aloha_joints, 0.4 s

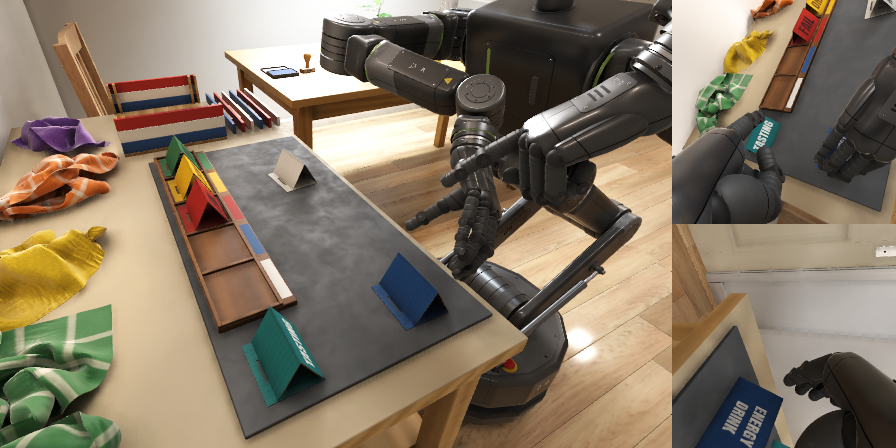R joints 106 -4 -97 102 36 -63 19, 475 213 822, 71 -4 -70, 4 100 -2, 96, tips 15 -11 123, 21 104 125, 4 104 126, -12 105 122, -28 102 104. L joints 85 70 -37 109 97 -94 -2, 463 331 949, -6 6 -100, -76 64 9, 0, tips 26 -83 87, 27 -144 97, 5 -40 64, -10 -38 58, -21 -38 54. Torso joints 136. Base. Camera 812 517 1162, -40 -71 -58, -88 48 2
[1.488, 1.230, -0.640, 1.900, 1.699, -1.636, -0.042, 0.00, 0.026, -0.083, 0.087, 0.027, -0.144, 0.097, 0.005, -0.040, 0.064, -0.010, -0.038, 0.058, -0.021, -0.038, 0.054, 1.852, -0.070, -1.689, 1.782, 0.627, -1.103, 0.340, 1.00, 0.015, -0.011, 0.123, 0.021, 0.104, 0.125, 0.004, 0.104, 0.126, -0.012, 0.105, 0.122, -0.028, 0.102, 0.104, 0.136, 0.000, 0.000, 0.000]

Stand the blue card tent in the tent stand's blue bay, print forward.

[1.487, 1.230, -0.640, 1.901, 1.699, -1.635, -0.042, 0.00, 0.027, -0.083, 0.087, 0.027, -0.144, 0.097, 0.005, -0.040, 0.064, -0.010, -0.037, 0.059, -0.021, -0.038, 0.054, 1.770, -0.105, -1.660, 1.758, 0.569, -1.146, 0.305, 1.00, 0.015, -0.011, 0.124, 0.021, 0.104, 0.125, 0.004, 0.104, 0.126, -0.012, 0.105, 0.122, -0.028, 0.103, 0.104, 0.136, 0.000, 0.000, 0.000]
